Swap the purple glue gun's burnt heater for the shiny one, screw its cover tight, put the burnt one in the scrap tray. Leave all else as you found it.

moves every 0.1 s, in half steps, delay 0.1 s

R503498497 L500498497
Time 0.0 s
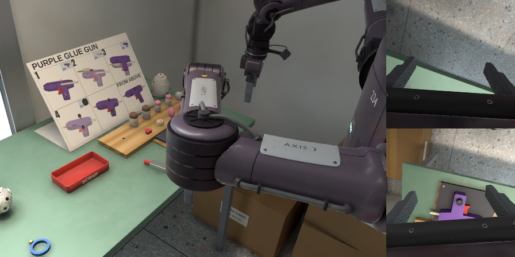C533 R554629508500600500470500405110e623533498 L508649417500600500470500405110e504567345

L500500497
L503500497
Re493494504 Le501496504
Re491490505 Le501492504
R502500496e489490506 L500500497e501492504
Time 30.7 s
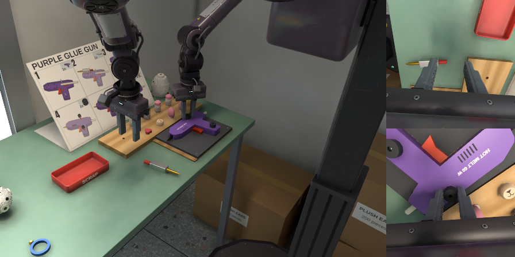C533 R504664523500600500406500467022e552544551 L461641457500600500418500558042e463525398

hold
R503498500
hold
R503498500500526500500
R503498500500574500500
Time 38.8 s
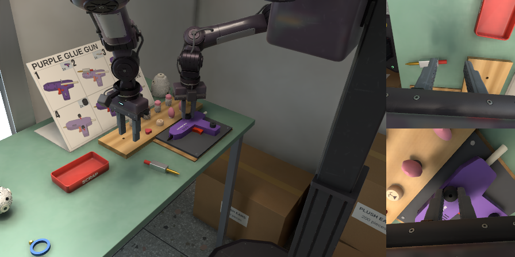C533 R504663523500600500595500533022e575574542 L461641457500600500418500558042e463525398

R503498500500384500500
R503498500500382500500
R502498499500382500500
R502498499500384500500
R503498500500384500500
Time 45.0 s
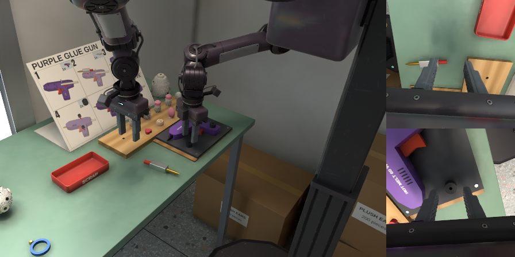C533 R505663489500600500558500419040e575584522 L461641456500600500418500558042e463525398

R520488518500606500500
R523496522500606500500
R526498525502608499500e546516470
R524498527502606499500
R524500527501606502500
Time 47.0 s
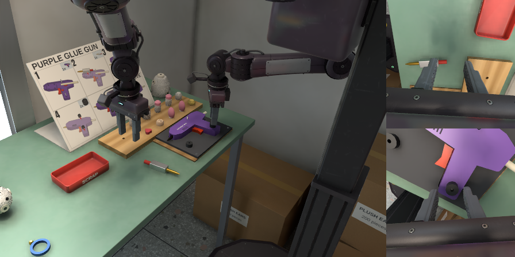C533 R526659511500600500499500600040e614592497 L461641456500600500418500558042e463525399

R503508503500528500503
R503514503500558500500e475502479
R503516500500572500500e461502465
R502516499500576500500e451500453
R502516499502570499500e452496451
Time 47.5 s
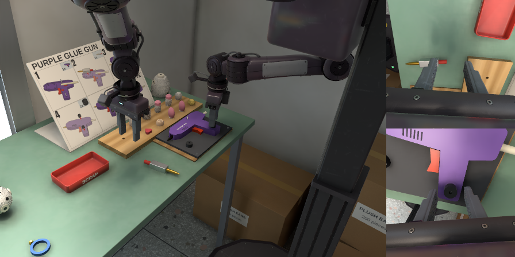C533 R526661512500600500527500596042e609592493 L461641457500600500418500558042e463525399

R502512499502556499500e468496467
R503506500500532500500e484498487
R504502502500512500500
hold
hold
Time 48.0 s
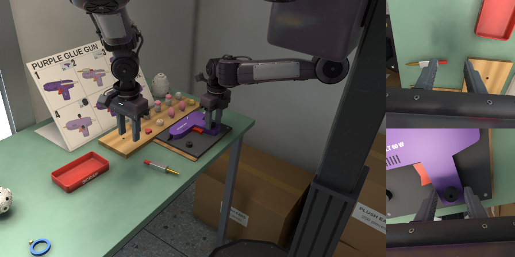C533 R526664512500600500570500571043e603591485 L461641456500600500418500558042e463525399

hold
hold
R502498499
hold
hold
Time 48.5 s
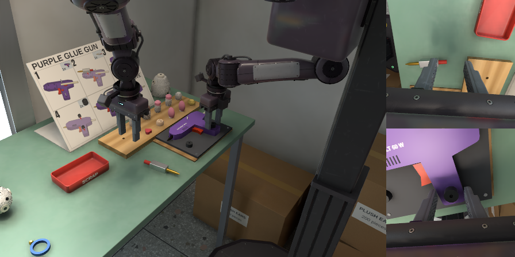C533 R526664512500600500570500571043e603591485 L461641456500600500418500558042e463525399

R503500500
hold
hold
R503500500500500500469
hold
R501498502
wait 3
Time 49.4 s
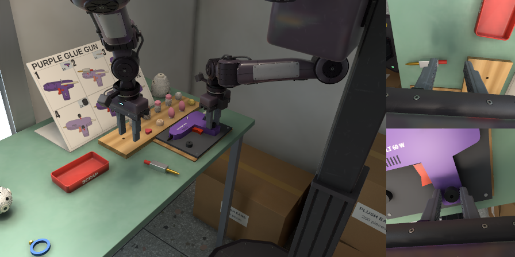C533 R526664512500600500570500571022e603591485 L461641456500600500418500558042e463525399

hold
hold
R503500500500472500500
R503500500500424500500
R503500500500392500500
R503500500498384501500
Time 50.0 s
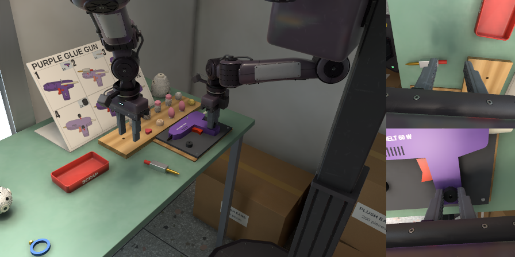C533 R526664512500600500549500587022e605591488 L461641456500600500418500558042e463525399

R503500500498384501500
R503500500498382501500
R503500500498382501500
R503500500498384501500
R503500500500384500500
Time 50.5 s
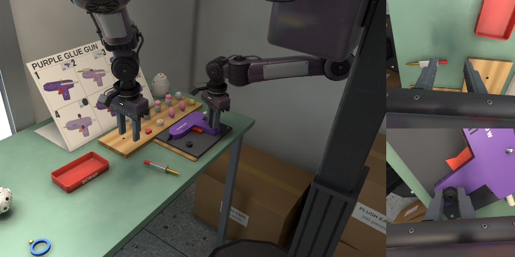C533 R526664512500600500442500582022e612592495 L461641456500600500418500558042e463525399

R503500500500384500500
R503500500500384500500
R503500500500384500500
R503500500500384500500e492502525
R503500500499384498500
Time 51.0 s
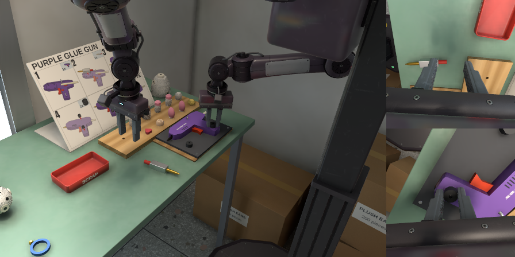C533 R526664512500600500401500483022e615592500 L461641456500600500418500558042e463525398

R501500502500384500500
R501500502500384500500
R501500502500384500500
R503500500500384500500
R501500502500384500500e470498545
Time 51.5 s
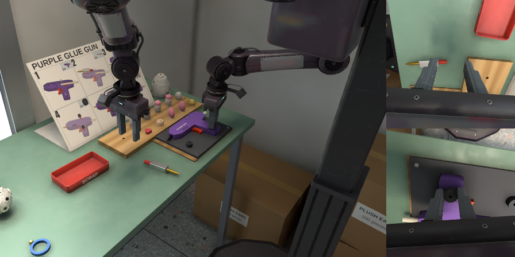C533 R526664512500600500472500404022e612592507 L461641456500600500418500558042e463525398

R500500500500382500500
R501500502500384500500
R502500499500384500500
R502500499500384500500
R502500499500384500500
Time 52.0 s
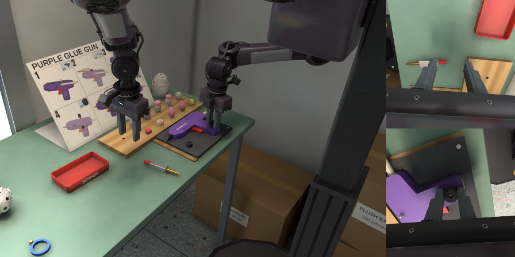C533 R526664512500600500575500433022e605590522 L461641457500600500418500558042e463525398

R501500502500384500500
R503500500500384500500
R503500500500384500500
R503500500500382500500
R503500500500382500500
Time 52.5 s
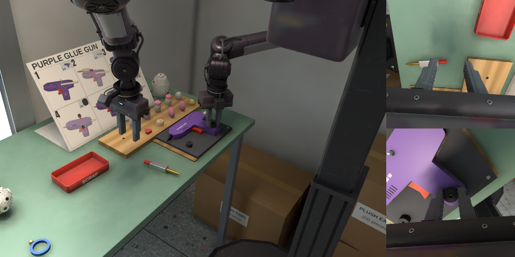C533 R526664512500600500592500538022e597583539 L461641457500600500418500558042e463525398

R503500500500384500500e474474532
R503500500500384500500
R503500500500382500500
R503500500500384500500
R503500500500384500500
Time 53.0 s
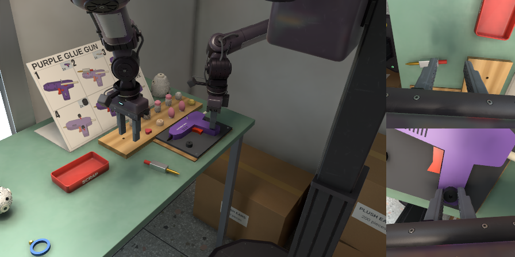C533 R526664512500600500505500600022e590575548 L461641456500600500418500558042e463525398

R503500500500382500500
R503500500500382500500e474476516
R503500500500384500500
R503500500500384500500
R503500500500410500500
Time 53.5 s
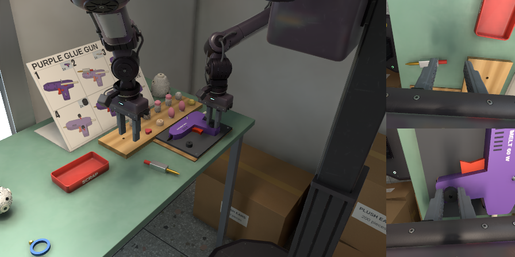C533 R526664512500600500413500549022e583567554 L461641456500600500418500558042e463525398

R501500502500456500500
hold
hold
R501500502500502500512
hold
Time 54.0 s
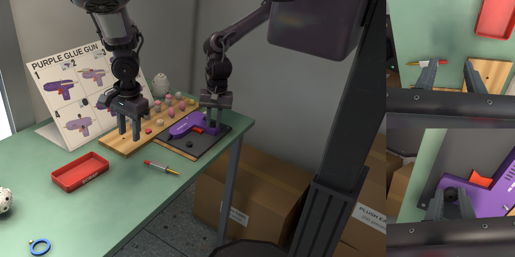C533 R526664512500600500400500508022e580564556 L461641456500600500418500558042e463525398

hold
hold
R502498499500508500500
R503498497500550500500
R503498497500594500500
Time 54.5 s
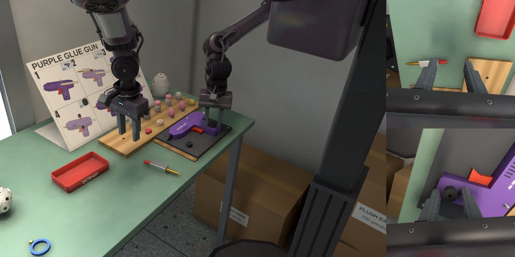C533 R526664512500600500401500517034e580564555 L461641457500600500418500558042e463525398

R502498499500614500500
R503498500500618500500
R503500500501618502500e529532476
R503500500501618502500
R502500499500616500500
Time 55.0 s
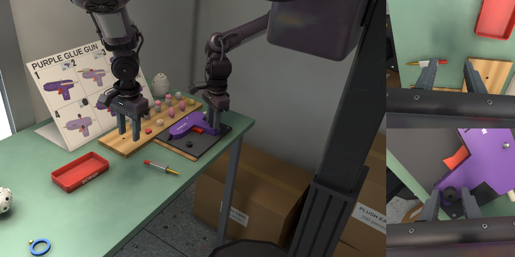C533 R526664512500600500469500595034e587572551 L461641457500600500418500558042e463525398

R502498499500616500500
R502500499500616500500
R502500499501618502500
R503500500501618502500e522530461
R502498499500616500500
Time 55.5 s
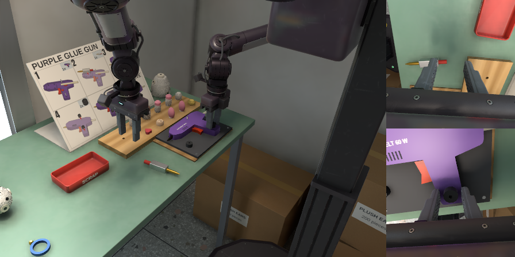C533 R526664512500600500572500569034e594579543 L461641457500600500418500558042e463525398

R502498499500616500500
R503500500502616499500
R503500500500616500500e523528443
R502500499501618502500
R502500499500618500500
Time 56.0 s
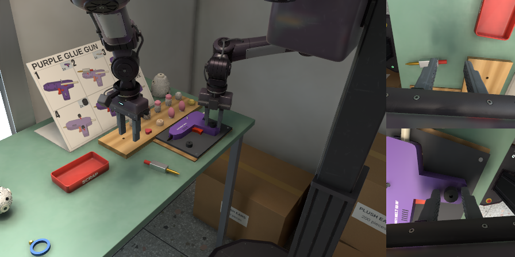C533 R526664512500600500594500465034e601587530 L461641457500600500418500558042e463525398

R502498499500616500500
R502498499502616499500
R503498500503616500500
R503500500501616502500
R500500500501614502500
